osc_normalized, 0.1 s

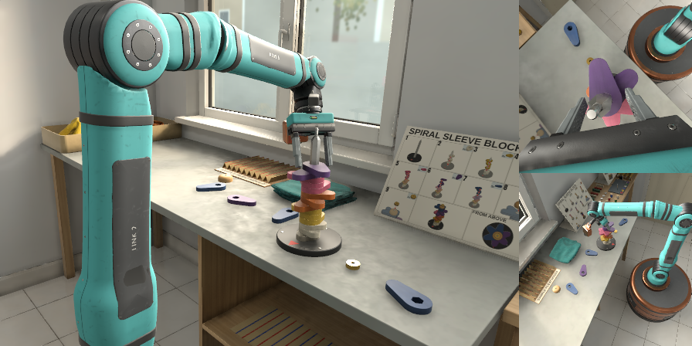R 581 17 215, -21 -37 -91, -87 49 0, 69. Base. Camera -186 -596 467, 66 70 -28, 73 -68 3

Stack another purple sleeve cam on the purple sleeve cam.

[0.000, 0.000, 0.000, 0.000, 0.000, 0.000, -0.39, 0.000, 0.000, 0.000]
